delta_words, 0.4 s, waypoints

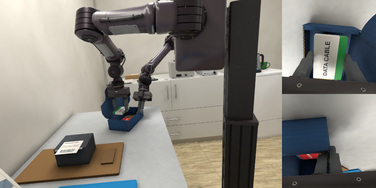R -40 356 951, -23 77 -59, 93 0 -37, 3. L -137 304 864, 0 100 -1, -93 1 37, 54. Base. Camera 1227, -3 26 97, 100 10 0

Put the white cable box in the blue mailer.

R down 1 tipaway 0 close 3 L right 13 down 43 away 38 tipaway 0 close 11 B500500500
